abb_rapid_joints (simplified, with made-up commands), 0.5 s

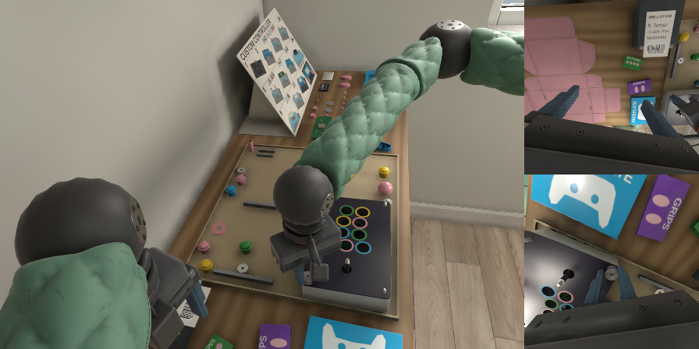R joints 91 17 -94 101 -90 87 -60, 698 129 869, 0 -1 -100, 59 81 0, 21. L joints 106 62 -94 105 100 -98 43, 742 394 1043, 0 0 -100, 0 -100 0, 110. Torso joints 555. Base. Camera 514 461 1447, 46 -61 -65, -84 -52 -11
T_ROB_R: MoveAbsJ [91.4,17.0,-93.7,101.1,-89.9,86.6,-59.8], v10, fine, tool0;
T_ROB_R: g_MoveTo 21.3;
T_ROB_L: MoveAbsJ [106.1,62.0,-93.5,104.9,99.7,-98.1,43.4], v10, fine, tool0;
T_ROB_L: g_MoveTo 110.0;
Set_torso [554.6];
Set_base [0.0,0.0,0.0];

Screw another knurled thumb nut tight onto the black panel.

T_ROB_R: MoveAbsJ [91.6,17.0,-93.9,101.0,-89.7,86.3,1.7], v10, fine, tool0;
T_ROB_R: g_MoveTo 0.0;
T_ROB_L: MoveAbsJ [106.0,62.0,-93.6,104.9,99.6,-98.0,43.4], v10, fine, tool0;
Set_torso [555.4];
Set_base [0.1,0.1,0.0];
